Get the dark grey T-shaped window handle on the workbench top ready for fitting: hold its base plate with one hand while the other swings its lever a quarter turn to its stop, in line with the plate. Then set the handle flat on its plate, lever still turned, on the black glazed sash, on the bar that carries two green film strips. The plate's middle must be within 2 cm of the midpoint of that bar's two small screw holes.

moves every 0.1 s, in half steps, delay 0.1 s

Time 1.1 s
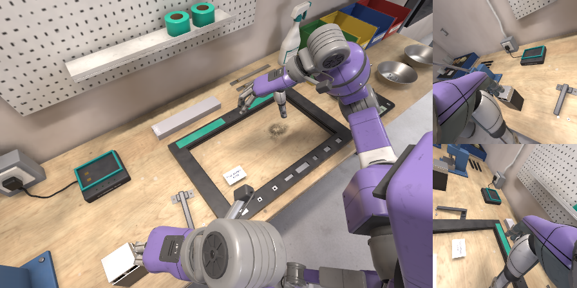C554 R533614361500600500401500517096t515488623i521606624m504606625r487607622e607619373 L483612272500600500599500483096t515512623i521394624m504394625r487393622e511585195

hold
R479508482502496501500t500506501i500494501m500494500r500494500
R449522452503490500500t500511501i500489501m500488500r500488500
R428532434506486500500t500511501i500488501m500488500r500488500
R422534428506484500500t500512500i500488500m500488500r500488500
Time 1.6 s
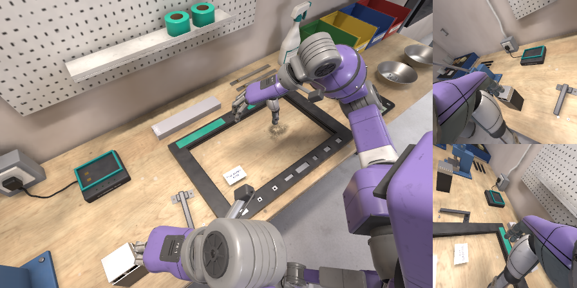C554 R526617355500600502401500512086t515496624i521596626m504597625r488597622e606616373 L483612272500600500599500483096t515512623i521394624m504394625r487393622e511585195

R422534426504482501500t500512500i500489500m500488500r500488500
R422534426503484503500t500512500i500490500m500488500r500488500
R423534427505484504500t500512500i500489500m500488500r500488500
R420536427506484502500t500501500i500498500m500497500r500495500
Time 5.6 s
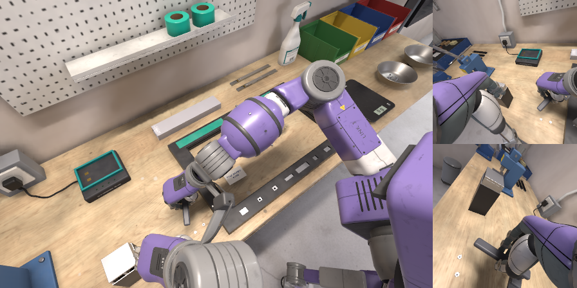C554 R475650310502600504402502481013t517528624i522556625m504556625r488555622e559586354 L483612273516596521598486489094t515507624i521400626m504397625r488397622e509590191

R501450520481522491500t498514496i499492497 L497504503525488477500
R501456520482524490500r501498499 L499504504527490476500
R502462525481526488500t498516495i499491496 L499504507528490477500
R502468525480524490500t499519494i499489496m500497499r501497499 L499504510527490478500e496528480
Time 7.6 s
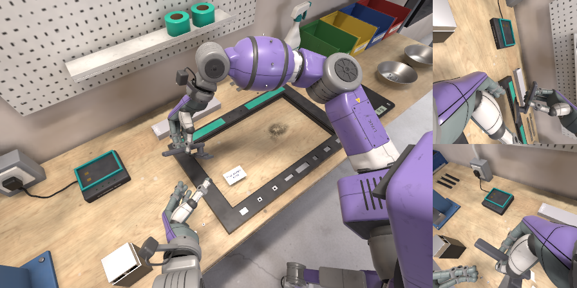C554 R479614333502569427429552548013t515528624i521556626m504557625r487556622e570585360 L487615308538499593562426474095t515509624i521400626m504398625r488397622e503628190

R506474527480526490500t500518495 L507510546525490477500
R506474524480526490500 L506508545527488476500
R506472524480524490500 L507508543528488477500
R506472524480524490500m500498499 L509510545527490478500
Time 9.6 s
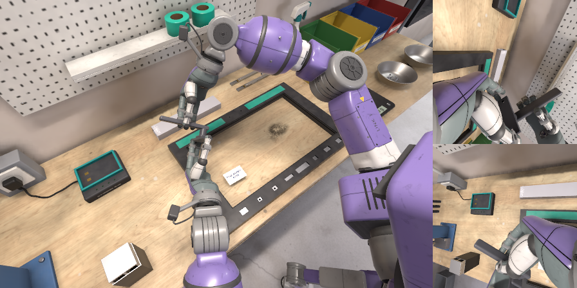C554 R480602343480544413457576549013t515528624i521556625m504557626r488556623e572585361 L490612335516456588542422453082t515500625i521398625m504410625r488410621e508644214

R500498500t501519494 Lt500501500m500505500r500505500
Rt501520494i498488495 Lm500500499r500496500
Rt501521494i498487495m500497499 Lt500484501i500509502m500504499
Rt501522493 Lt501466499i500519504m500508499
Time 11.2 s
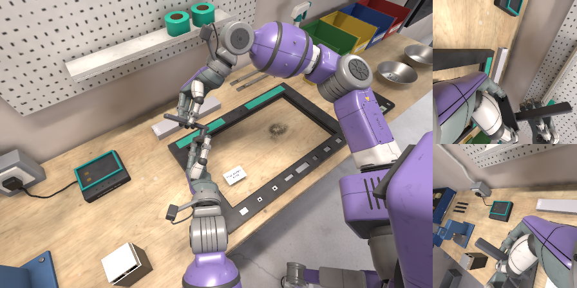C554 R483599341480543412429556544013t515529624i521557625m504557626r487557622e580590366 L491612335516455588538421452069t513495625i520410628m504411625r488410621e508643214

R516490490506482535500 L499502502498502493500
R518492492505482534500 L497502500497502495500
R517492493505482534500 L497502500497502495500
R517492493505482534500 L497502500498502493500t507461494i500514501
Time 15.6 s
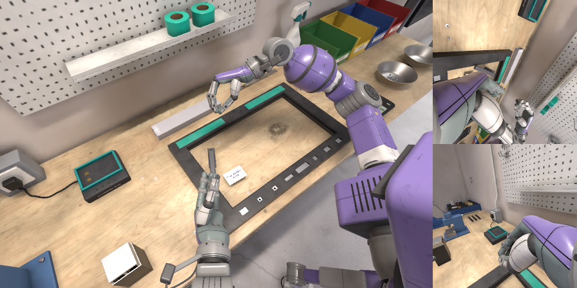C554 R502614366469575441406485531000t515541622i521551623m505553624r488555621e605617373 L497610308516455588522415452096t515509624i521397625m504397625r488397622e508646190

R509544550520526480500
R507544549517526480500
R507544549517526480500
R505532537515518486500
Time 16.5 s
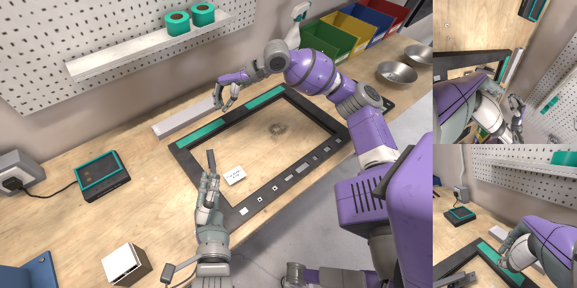C554 R504627381472589464415494552006t515536624i521558625m504557626r488558621e606618373 L497610308516455588522415452096t515509624i521397625m504397625r488397622e508646190

R486514443515476495500t500487500i500513500m500513500r500510500
R481514425518470495500t500486500i500514500m500514500r500511500
R480514423517470493500t500490500r500510500
R481518428517470493500
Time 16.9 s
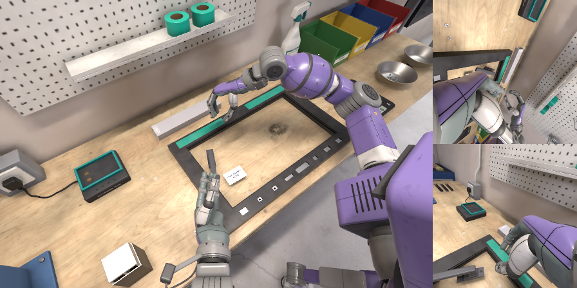C554 R502630371479593469408493539030t515524624i521570625m504570626r488568621e604617373 L497610308516455588522415452096t515509624i521397625m504397625r488397622e508646190

R481520428519470493500
R484526433518470495500
R486528437517470493500
R488532441517470493500
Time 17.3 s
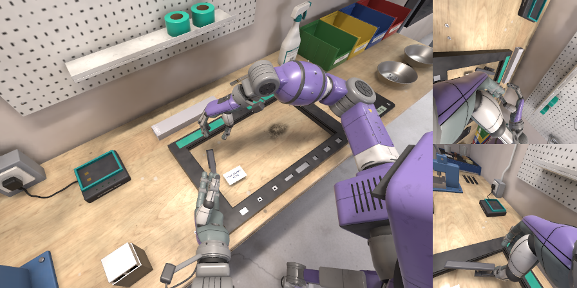C554 R499635356490597478402493517040t515519624i521574625m504574626r488574621e598613373 L497610308516455588522415452096t515509624i521397625m504397625r488397622e508646190

R486534443518470495500
R489542455518470495500
R492548469517472493500
R495534482511482496500
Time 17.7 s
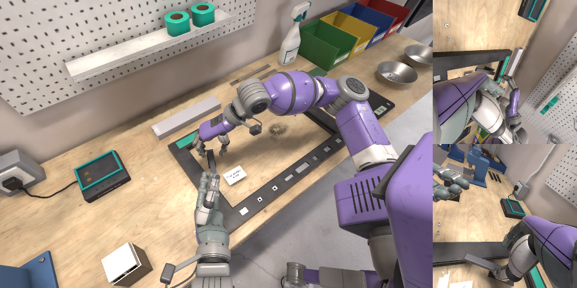C554 R496642345498600490400497494040t515519624i521574625m504574626r488575621e592611372 L497610308516455588522415452096t515509624i521397625m504397625r488397622e508646190

R498512493504494498500
hold
R502500501
R502502501t500503500i500498500m500497500r500498500
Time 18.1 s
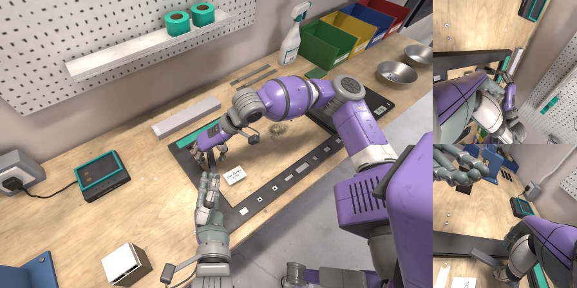C554 R496647343501600496401500485040t515519624i521574625m504574626r488575621e589610372 L497610308516455588522415452096t515509624i521397625m504397625r488397622e508646190

R499518502t500506500i500496500m500494500r500495500
R497538500499500502500i500496500
R497546500t500505500i500496500m500494500r500495500
R499540502499500502500t500504500i500496500m500494500r500495500
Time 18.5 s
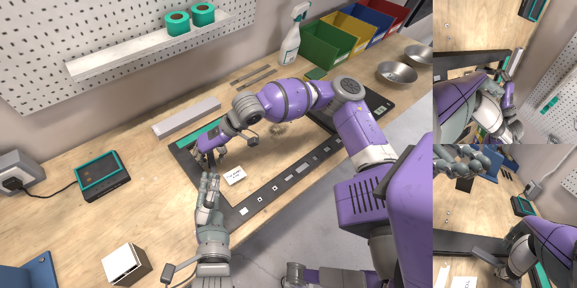C554 R496651343500600495401500486031t515524624i521571625m504569626r488570621e590611372 L497610308516455588522415452096t515509624i521397625m504397625r488397622e508646190

R499530502t500504500i500496500m500494500r500495500e505516504
R502522501t500504500i500496500m500494500r500495500
R502512501t500505500i500496500m500494500r500495500
Rt500505500i500496500m500494500r500495500
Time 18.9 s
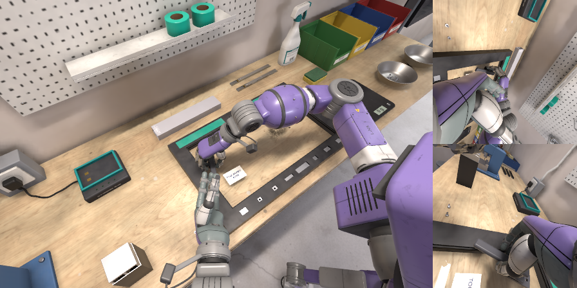C554 R495658343500600495401499486020t515528625i521566625m504562626r488564622e590614373 L497610308516455588522415452096t515509624i521397625m504397625r488397622e508646190

Rt500499500i500496500m500499499r500495500
Ri500496500r500495500
Ri500496500r500495500
Ri500495500r500501500
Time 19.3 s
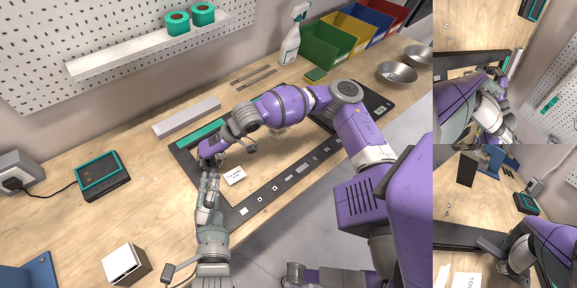C554 R495658343500600495401499486017t515529625i521561625m504560625r488558622e591614373 L497610308516455588522415452096t515509624i521397625m504397625r488397622e508646190

Rt500503499i500499500r500499500
Rt501518495i500494497m501496498r500498499
Rt503533487i499486493m501492496r500496498
Rt505541480i499478489m501489495r501494497
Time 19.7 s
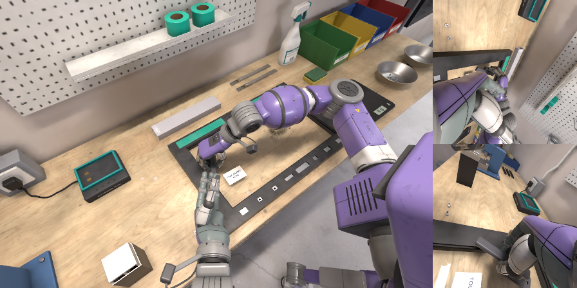C554 R496658343500600495401499486015t515529624i521559625m504559625r487557622e591614373 L497610308516455588522415452096t515509624i521397625m504397625r488397622e508646190

R499496502t504538481
R502472510500506500500t504536483r501495498
R504444520500512500500t503534484i503477490r500498499
R506438532500518500500t501532485i504478491m500492496r500499500
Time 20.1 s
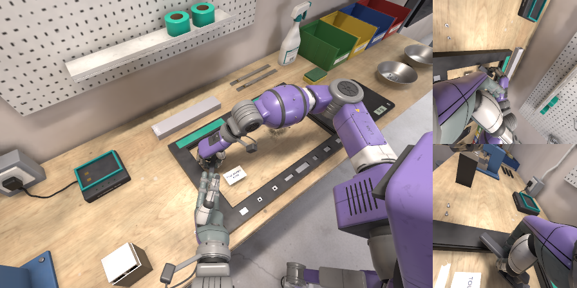C554 R496656344500600494401499487011t517533624i516560625m504557624r488554620e591614373 L497610308516455588522415452096t515509624i521397625m504397625r488397622e508646190

R508446539500522500500t500530487i502480492m500493497r500500501
R510460546500524500500t500528488i497484494m500493497r500498499
R510470552500528500500t500527489i495488495m500494497r500495498
R512482556500530500500t500524491m500494497
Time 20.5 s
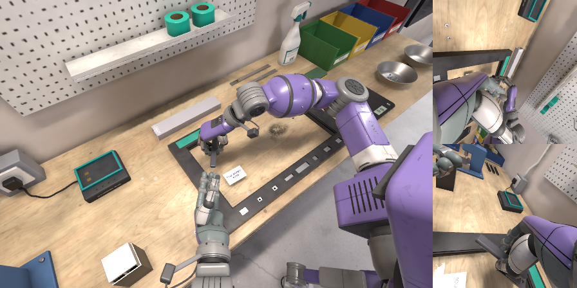C554 R497645352499600494400499502012t516531624i522559625m504558625r488557622e593612373 L497610308516455588522415452096t515509624i521397625m504397625r488397622e508646190

R512492559501534498500t499523492i499487495r501497499
R514498563501536498500t499522492m501494498
R513500564500536500500m501495498
R514500566500536500500
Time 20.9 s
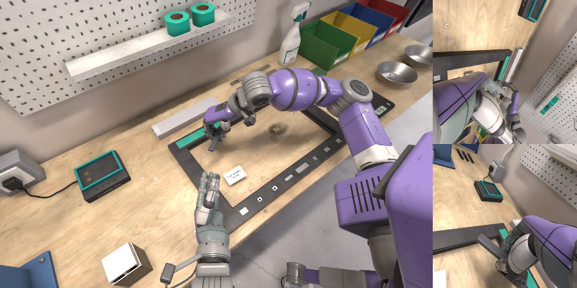C554 R500643364498600494404499527013t516531624i521559625m504558625r488557621e596613373 L497610308516455588522415452096t515509624i521397625m504397625r488397622e508646190

R514498563501534498500
R514498563501536498500t499523491m500494497
R513500564501536498500
R514504563500534500500
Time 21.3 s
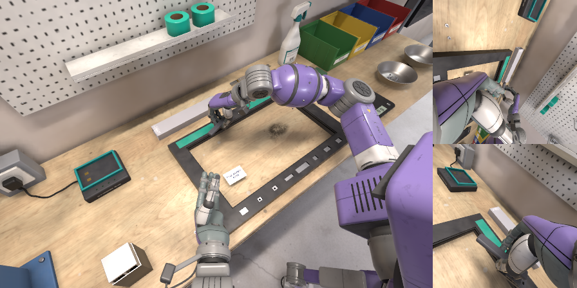C554 R503643378497600495414500551012t516531624i522559625m504558625r488557622e598614373 L497610308516455588522415452096t515509624i521397625m504397625r488397622e508646190

R514506563500534500500t499525491i499485494m501493497
R512510559501534498500
R512518556501532498500
R510532549501528498500
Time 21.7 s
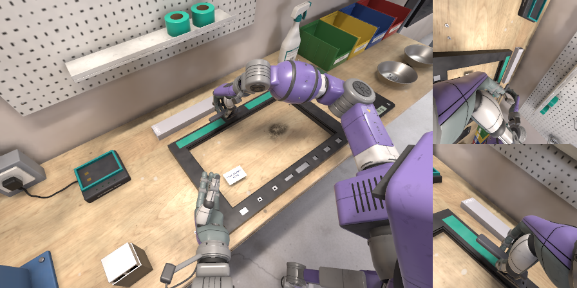C554 R506644392496600495430500571012t516531624i522559625m504558625r488557622e598614373 L497610308516455588522415452096t515509624i521397625m504397625r488397622e508646190

R508540542503524500500
R506528527503516500500
R502510510t499524491i498487495m500494497
R500500500500500500500
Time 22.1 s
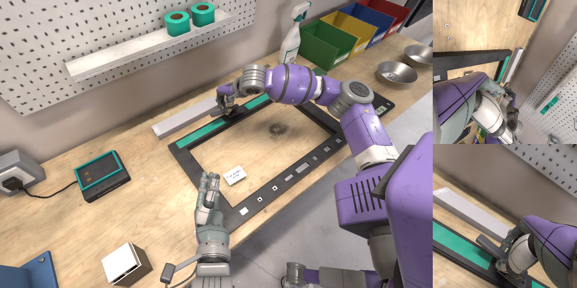C554 R507651401496600497443500582012t516531624i522559625m504558625r488557622e598615373 L497610308516455588522415452096t515509624i521397625m504397625r488397622e508646190

hold
R501500498
R500508500505494494500
R500518503511488488500
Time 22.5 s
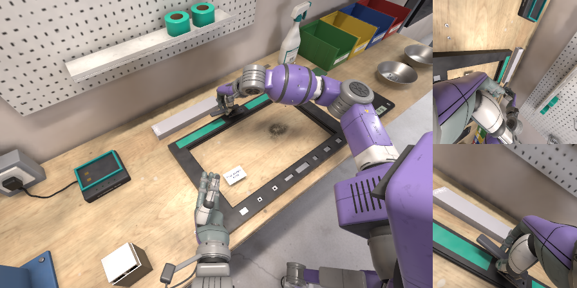C554 R507651401496600497443500582012t516531624i521559625m504558625r488557622e598615373 L497610308516455588522415452096t515509624i521397625m504397625r488397622e508646190

R500522503512488489500
R500518503509490492500
R500514500
R500508500
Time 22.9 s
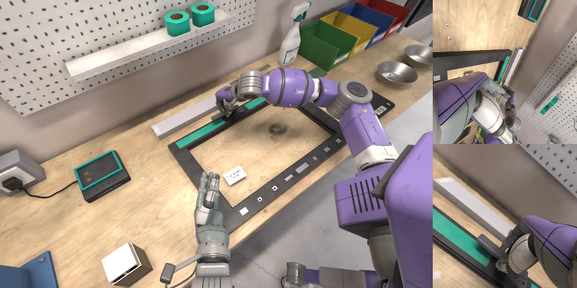C554 R508655401503600504437498577012t516531624i521559625m504558625r488557622e597615373 L497610308516455588522415452096t515509624i521397625m504397625r488397622e508646190

R500504500
hold
hold
Rt499514496i500492498m500496499r500498499
Rt500501500i500499500m500499500r500499500
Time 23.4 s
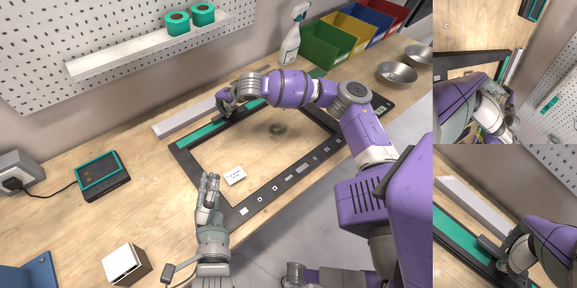C554 R508656401503600505436498577012t516531624i521559625m504558624r488557621e597615373 L497610308516455588522415452096t515509624i521397625m504397625r488397622e508646190

Rt500499500i500501500m500501500r500501500
R502506501t500499500i500501500m500502500r500502500
Rt500499500i500502500m500502500r500503500
R500502500t500498500i500503500m500503500r500503500
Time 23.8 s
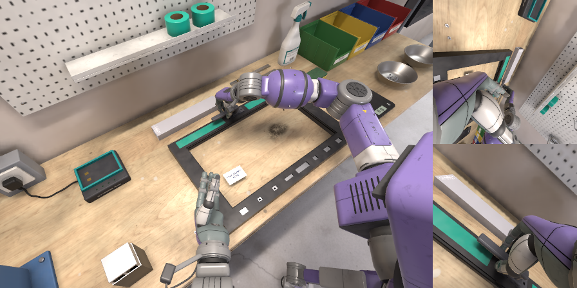C554 R508657402503600505436498577017t516529625i521561626m503560625r488558622e597615373 L497610308516455588522415452096t515509624i521397625m504397625r488397622e508646190

Rt500493500i500508500m500509500r500510500
Rt499489500i500513500m500514501r500516500
Rt499488500i500515500m500516501r500513500
Rr500511500
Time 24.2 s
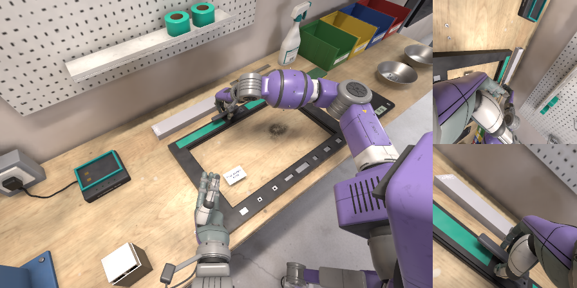C554 R508657402503600505436498577036t515520625i521572626m503572625r488572622e597615373 L497610308516455588522415452096t515509624i521397625m504397625r488397622e508646190

hold
hold
hold
hold
R503488500
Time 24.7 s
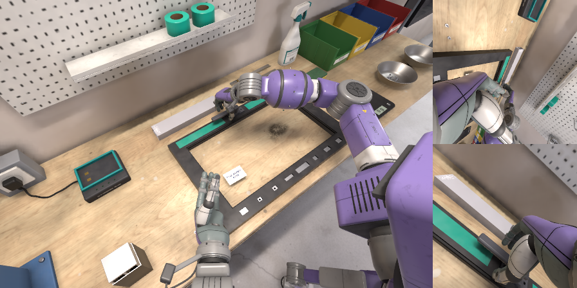C554 R508657402503600505436498577050t515515625i521579626m503579626r488579622e597615373 L497610308516455588522415452096t515509624i521397625m504397625r488397622e508646190

R507464501
R513440503
R523428507
R532424506
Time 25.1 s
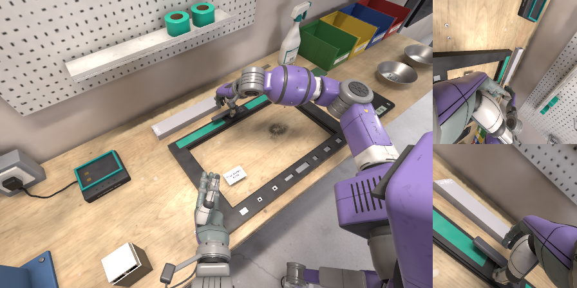C554 R509650402503600505436498577050t515514625i521579626m503579626r488579622e598615373 L497610308516455588522415452096t515509624i521397625m504397625r488397622e508646190

R537422509
R533432508
R520466504
R506492502
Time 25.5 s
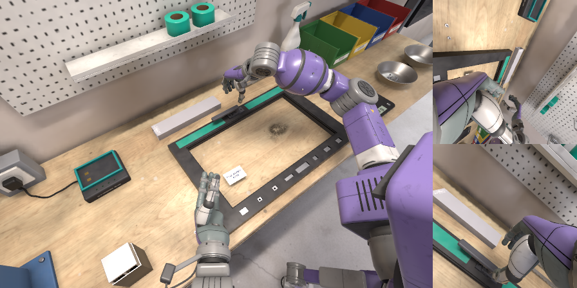C554 R516634403503600505436498577050t515514625i521579626m503579626r488579622e600614373 L497610308516455588522415452096t515509624i521397625m504397625r488397622e508646190

hold
hold
hold
hold
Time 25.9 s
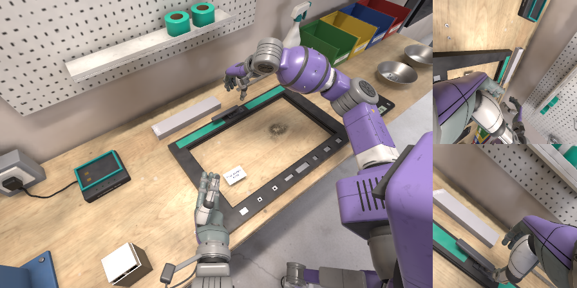C554 R517633404503600505436498577050t515514625i521579626m503579626r488579622e600614373 L497610308516455588522415452096t515509624i521397625m504397625r488397622e508646190

hold
hold
hold
hold
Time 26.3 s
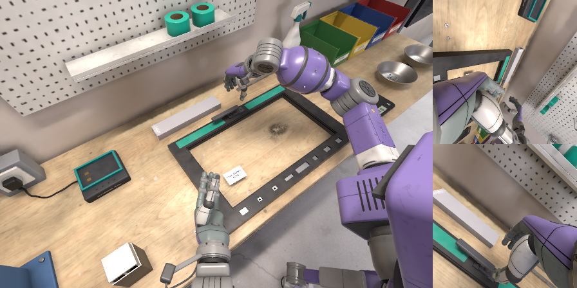C554 R517633404503600505436498577050t515514625i521579626m503579626r488579622e600614373 L497610308516455588522415452096t515509624i521397625m504397625r488397622e508646190

hold
hold
hold
hold
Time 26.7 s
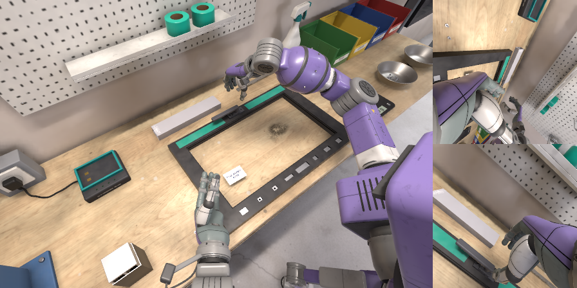C554 R517633404503600505436498577050t515514625i521579626m503579626r488579622e600614373 L497610308516455588522415452096t515509624i521397625m504397625r488397622e508646190

done
